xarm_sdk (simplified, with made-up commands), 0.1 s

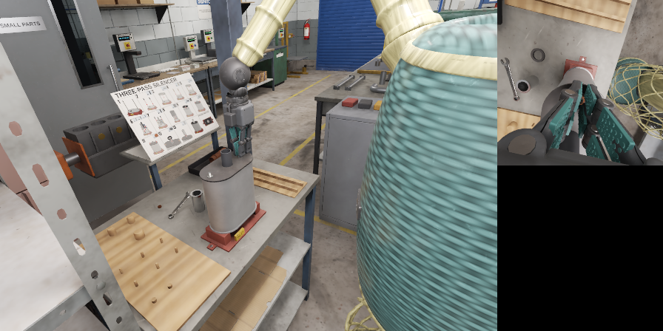R 539 -288 260, 0 0 -100, -94 34 0, 8. Base. Camera 240 414 627, 32 -81 -49, -94 -33 -7
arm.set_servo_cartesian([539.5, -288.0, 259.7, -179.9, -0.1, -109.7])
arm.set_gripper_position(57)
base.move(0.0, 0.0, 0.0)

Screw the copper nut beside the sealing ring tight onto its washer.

arm.set_servo_cartesian([539.5, -287.2, 260.5, -179.9, -0.2, -108.5])
arm.set_gripper_position(0)
